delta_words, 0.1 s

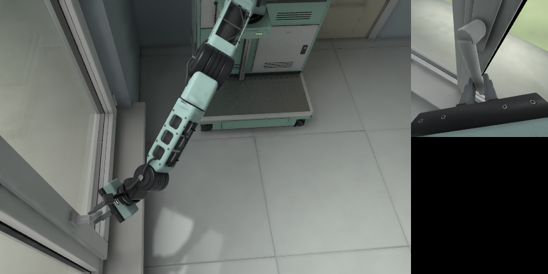R -295 958 287, -77 56 -30, -58 -41 71, 18. Camera 1482, 2 86 50, 100 -3 0

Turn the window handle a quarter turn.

R left 8 up 16 away 23 tipaway 10 tipleft 6 close 18
